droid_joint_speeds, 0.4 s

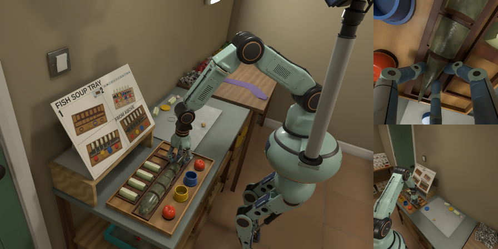R joints -33 49 95 -8 31 48, 425 294 35, 0 -1 -100, 99 -14 0, 31, tips 0 -26 146, 20 11 145, -19 11 145. Torso joints 291. Base. Camera 94 1201 885, 27 -78 -56, -91 -40 11

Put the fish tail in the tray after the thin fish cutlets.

[0.00, 0.00, 0.00, 0.00, 0.00, 0.00, 0.77, 0.000, -0.024, 0.005, 0.008, 0.016, 0.004, -0.008, 0.015, 0.003, 0.000, 0.000, 0.000, 0.000]
